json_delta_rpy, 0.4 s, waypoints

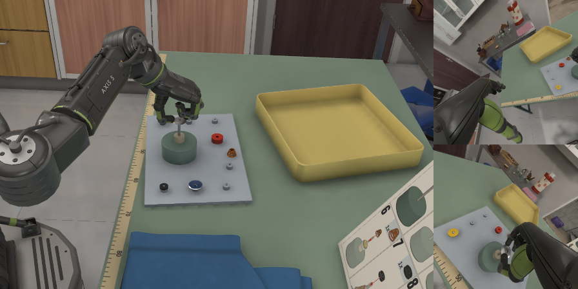R 505 -271 92, 1 0 -100, 100 1 1, 9, tips 17 29 107, 18 63 108, 6 44 69, -10 41 61, -21 40 56. L 426 36 320, 0 0 -100, -100 0 0, 96, tips 15 12 123, 21 -106 124, 4 -106 125, -13 -107 122, -28 -104 102. Base. Camera 242 -1106 674, 31 75 -59, 93 -36 4

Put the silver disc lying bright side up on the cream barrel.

{"right": {"position": {"x": -0.7, "y": 0.8, "z": -4.6}, "rotation": {"roll": 0.0, "pitch": -0.1, "yaw": 0.0}, "grip": 0.00, "thumb": {"thumb_x": 0.5, "thumb_y": 2.3, "thumb_z": -2.3}, "index": {"index_x": 0.9, "index_y": -5.6, "index_z": -2.3}, "middle": {"middle_x": 0.0, "middle_y": 0.1, "middle_z": 0.0}, "ring": {"ring_x": -0.1, "ring_y": 0.2, "ring_z": 0.4}, "little": {"little_x": 0.2, "little_y": -0.2, "little_z": 0.4}}, "left": {"position": {"x": 0.0, "y": 0.1, "z": 0.0}, "rotation": {"roll": -0.1, "pitch": 0.0, "yaw": 0.0}}}
